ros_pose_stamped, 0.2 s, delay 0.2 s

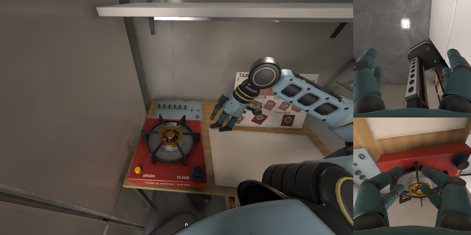R 335 -319 1049, 19 24 -95, -79 61 0, 29, tips 19 -22 131, 19 23 131, -19 22 131, -19 -22 131. L 155 459 1133, -5 7 -100, 83 -55 -7, 112, tips 19 66 131, 19 -66 131, -19 -66 131, -19 66 131. Base. Head -26 45. Camera 123 -36 1400, 63 -31 -71, -44 -90 0
right_pose: {position: {x: 0.3345, y: -0.3188, z: 1.0492}, orientation: {x: -0.437, y: 0.886, z: 0.068, w: 0.141}}
right_gripper: {position: 0.0292}
right_thumb: {thumb_x: 0.0187, thumb_y: -0.0225, thumb_z: 0.1307}
right_index: {index_x: 0.0186, index_y: 0.0229, index_z: 0.1310}
right_middle: {middle_x: -0.0186, middle_y: 0.0224, middle_z: 0.1308}
right_ring: {ring_x: -0.0186, ring_y: -0.0223, ring_z: 0.1309}
left_pose: {position: {x: 0.1552, y: 0.4590, z: 1.1332}, orientation: {x: -0.880, y: -0.473, z: 0.004, w: 0.040}}
left_gripper: {position: 0.1117}
left_thumb: {thumb_x: 0.0186, thumb_y: 0.0661, thumb_z: 0.1311}
left_index: {index_x: 0.0186, index_y: -0.0661, index_z: 0.1310}
left_middle: {middle_x: -0.0186, middle_y: -0.0661, middle_z: 0.1310}
left_ring: {ring_x: -0.0186, ring_y: 0.0661, ring_z: 0.1310}
base: {forward: 0.0000, left: 0.0000, turn_left: 0.000}
head: {pan: -0.458, tilt: 0.794}

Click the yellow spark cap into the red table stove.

right_pose: {position: {x: 0.3034, y: -0.3531, z: 1.0518}, orientation: {x: -0.438, y: 0.887, z: 0.067, w: 0.134}}
right_gripper: {position: 0.0295}
right_thumb: {thumb_x: 0.0187, thumb_y: -0.0231, thumb_z: 0.1308}
right_index: {index_x: 0.0186, index_y: 0.0231, index_z: 0.1309}
right_middle: {middle_x: -0.0186, middle_y: 0.0218, middle_z: 0.1310}
right_ring: {ring_x: -0.0186, ring_y: -0.0221, ring_z: 0.1310}
left_pose: {position: {x: 0.1549, y: 0.4589, z: 1.1332}, orientation: {x: -0.880, y: -0.473, z: 0.004, w: 0.040}}
base: {forward: -0.0001, left: 0.0000, turn_left: 0.000}
